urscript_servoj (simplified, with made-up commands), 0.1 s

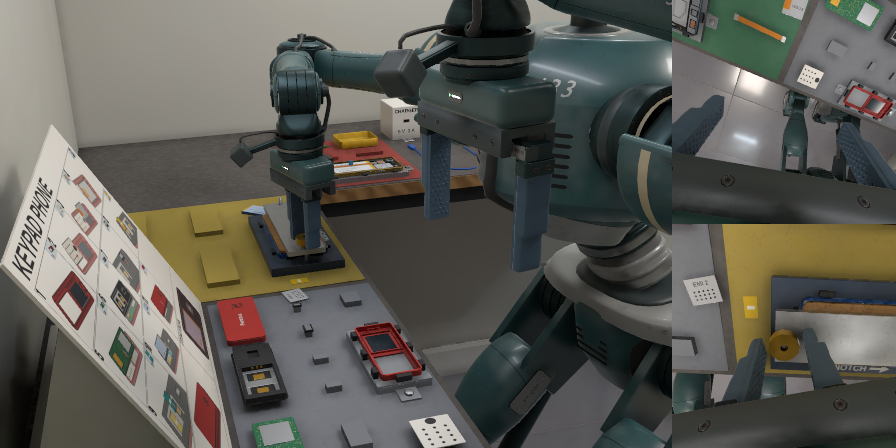R joints 89 66 -86 136 -87 92 -115, 316 -227 54, -1 1 -100, 10 -100 -1, 36. L joints 137 59 -107 110 121 -104 52, 366 267 248, 0 0 -100, 0 -100 0, 110. Torso joints 274. Base. Camera 699 734 475, -38 -85 -37, -91 42 -3
right: servoj([1.5582, 1.1462, -1.4981, 2.3673, -1.5228, 1.6102, -2.0154])
right: rq_move(171)
left: servoj([2.3940, 1.0244, -1.8671, 1.9278, 2.1084, -1.8153, 0.9073])
left: rq_move(0)
set_torso([0.274])
set_base([0.000, 0.000, 0.0000])

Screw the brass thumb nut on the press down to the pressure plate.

right: servoj([1.5479, 1.1417, -1.4930, 2.3634, -1.5264, 1.6146, -2.4425])
left: servoj([2.3915, 1.0260, -1.8689, 1.9305, 2.1058, -1.8121, 0.9075])
set_torso([0.276])
set_base([0.000, 0.000, -0.0001])
